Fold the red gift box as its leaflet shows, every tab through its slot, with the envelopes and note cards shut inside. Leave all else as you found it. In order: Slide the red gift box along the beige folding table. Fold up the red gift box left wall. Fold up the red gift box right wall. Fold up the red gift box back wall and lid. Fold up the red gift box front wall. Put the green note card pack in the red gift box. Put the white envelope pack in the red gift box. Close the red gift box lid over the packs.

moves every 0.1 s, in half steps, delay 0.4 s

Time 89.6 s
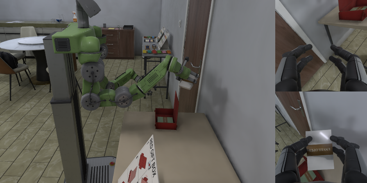C525 R582613541563553557568500426047t519469646i518532647m482538647r482452647e481625496 L534680637577542452437540433048t518532647i518468646m482469647r482532646e441658604

B500500499
B494504491
B484511475
B474519457
B467524445
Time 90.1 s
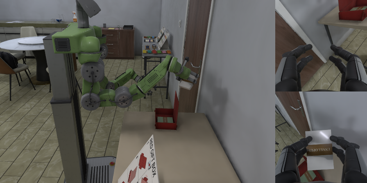C525 R582613540563553557568500426046t519469646i518531647m482538647r482452647e480625496 L534680637577542452437540433048t518532647i518468646m482469647r482532646e441658604

B464526442
B466525445
Ri500478493 B473520456
B484512472
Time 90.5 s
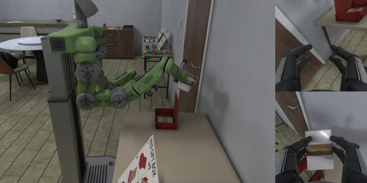C525 R576614532566553553562500422046t519469646i518531647m482538647r482452647e471625495 L535680631573543447432539438048t518532647i518468646m482469647r482532646e439658606

hold
hold
hold
hold
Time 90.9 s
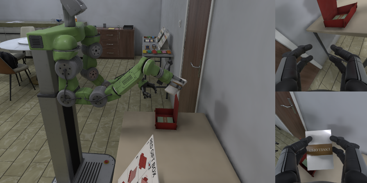C525 R556613517574553542549499413046t519469646i518531647m482537647r482452647e448625496 L532679622564542436423540450048t518532647i518468646m482469647r482532646e435658611

hold
hold
hold
hold
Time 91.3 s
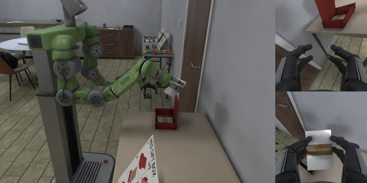C525 R556614514575553540547500412046t519469646i518531647m482537647r482451647e446625496 L534680619563543435422539451048t518532647i518468646m482469647r482532646e435658611

hold
hold
hold
hold
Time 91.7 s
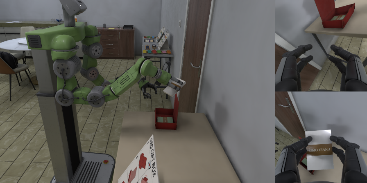C525 R555613515575553540548500412046t519469646i518531647m482537647r482451647e446625497 L533679620563542435422540451048t518532647i518468646m482469647r482532646e435658611

R470524513498506506500e482524509 Le502498500
R443554526498512514500e459542521 Le502496500
R441570534497518520500i500477493e457546525 Le502496500
R451572539495520522500e465534525 Le502496500
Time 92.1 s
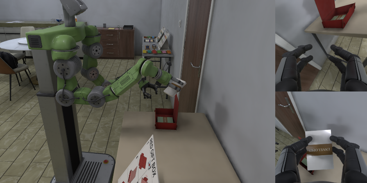C525 R555613514575553540547500412046t519469646i518531647m482537647r482451647e446625497 L533680620563542435422540451048t518532647i518468646m482469647r482532646e435658611

R469578543495522524500
R483580544495524524500
R493580542495524526500
R495580542495522526500
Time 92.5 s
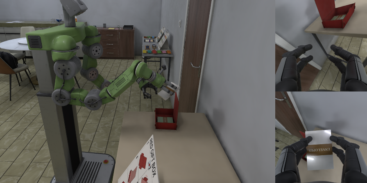C525 R547623519573560533540502408046t519469646i518531647m482537647r482451647e439632500 L533679620563542435422540451048t518532647i518468646m482469647r482532646e435657611

R497580542495522524500
R499580542493522524500
R511578542493522524500
R527576541495522522500
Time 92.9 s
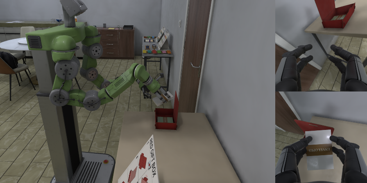C525 R542641528566573519523504403046t519469646i518531647m482537647r482451647e436635505 L533680620563542435422540451048t518532647i518468646m482469647r482532646e435657611

R549568533497520520500
R559556526498516516500
R540530515500510510500
hold
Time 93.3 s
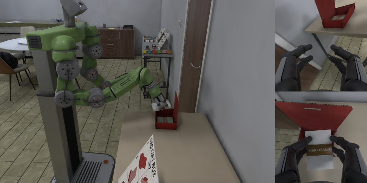C525 R543659537553585505505502400046t519469646i518531647m482537647r482451647e442634511 L533679620563542435422540451048t518532647i518468646m482469647r482532646e435657611

hold
hold
Ri500478494
hold
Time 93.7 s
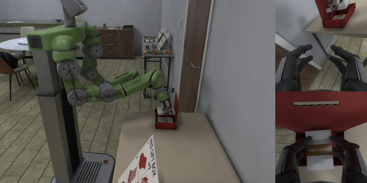C525 R553672543541591497493500400046t519469646i518531647m482537647r482451647e455629518 L533680620563542435422539451048t518532647i518468646m482469647r482532646e435657611

R502500500
R502500500
hold
hold
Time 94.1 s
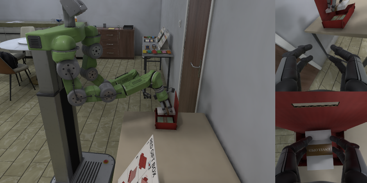C525 R553671543542591497493500400046t519469646i518531647m482537647r482451647e455629518 L533679620563542435422540451048t518532647i518468646m482469647r482532646e435657611

hold
R498498498
hold
hold
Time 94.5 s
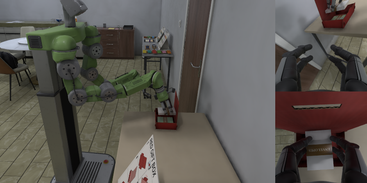C525 R553672543542591497493500400046t519469646i518531647m482537647r482451647e456629518 L533680620563542435422540451048t518532647i518468646m482469647r482532646e435657611

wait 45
R496500498t500496500i500482494m500461486r500551486
R492514496500504500500t500492500i500487496m500464488r500548488
R488532496500510500500i500489496m500465488
R490542498i500490497m500466489
R496542498i500491497m500466489
R498534498i500493498m500466489
R498526496i500494498m500467489
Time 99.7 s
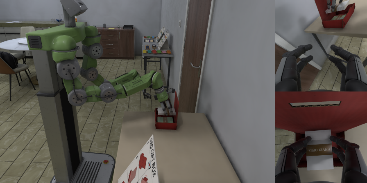C525 R553673543542591497492500400049t519465646i518531646m482537647r482451647e455630518 L533680620563542435422540451048t518532647i518468646m482469647r482532646e435657611

R498520498i500495498
R498518498i500496499
R498510500i500496499m500466490
Ri500497500
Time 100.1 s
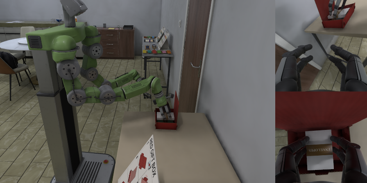C525 R552682543542591495488500401054t519461646i518532646m482538647r482452647e454633518 L533680620563542435422540451048t518532647i518468646m482469647r482532646e435657611

Ri500498500
Ri500499500
Ri500499500
Ri500500501
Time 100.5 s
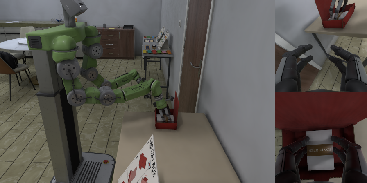C525 R552686542542591495488500401056t519461646i518534646m482539646r482453647e454634518 L533680620563542435422540451048t518532647i518468646m482469647r482532646e435657611

R496496498i500501500
Ri500501500
Ri500503500m500463490
Ri500503500
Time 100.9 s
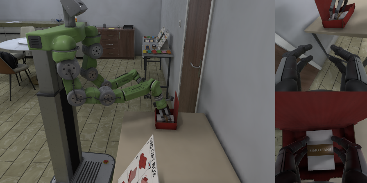C525 R552686543542591495489500401057t519461646i518535646m482541646r482454647e454634518 L533680620563542435422540451048t518532647i518468646m482469647r482532646e435657611

Rm500462490
Ri500502500
R496498498t500493500i500508500m500468492r500539491 L508492492500500502500t500505500i500494500m500494500r500506500
Rt500487500i500513500m500474495r500533493 L529484481500500506500t500511500i500489500m500488500r500511500
Rt500483500i500517500m500481499r500527497 L541476471500502510500t500515500i500484500m500484500r500516500
R500500498i500513500m500484500r500523498 L545474469500502512500t500517500i500482500m500482500r500518500
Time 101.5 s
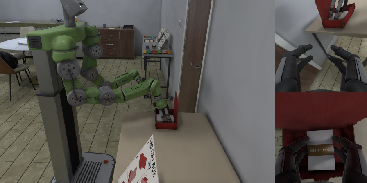C525 R552686543542591495489500401060t519461646i518538646m482541646r482455647e454634518 L533680620563542435422540451048t518532647i518468646m482469647r482532646e435657611

Rt500493500m500486501r500520499 L547474471502502512500t500517500i500482500m500482500r500518500
R498498498m500487500r500516499 L545474471502502510500t500515500i500485500m500485500r500515500
Rt500499500m500489501r500513500 L545474469500500510500m500491499
R496496498m500491500r500509500 L545474469500500510500
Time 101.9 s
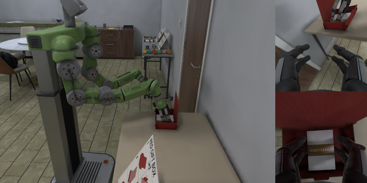C525 R551686542542591495489500401086t519449647i518550647m482543647r482456647e453635518 L538677616560545434420536452069t518543647i518458646m482458647r482542647e438656612

Rm500493500r500506500 L545474471500502510500
R498494500m500495500r500503500 L545474471502502510500m500499500
R500484500m500497500r500501500 L545474471502500510500
R498468498m500499500r500498500 L545474469500500510500
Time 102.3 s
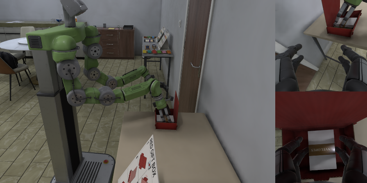C525 R552686542542591495488500401099t519442647i518557647m482547648r482458648e453635518 L549672610555550433417529453108t518562647i518439647m482439647r482561647e447652614

R496454498m500501500r500496500 L543474469500502510500
R498442500m500504499r500494499 L543474471500502510500
R494436500500500498500m500507499r500492499 L545474471502500510500t500499500
R486430502498500496500m500509499r500491499 L545474469502500510500
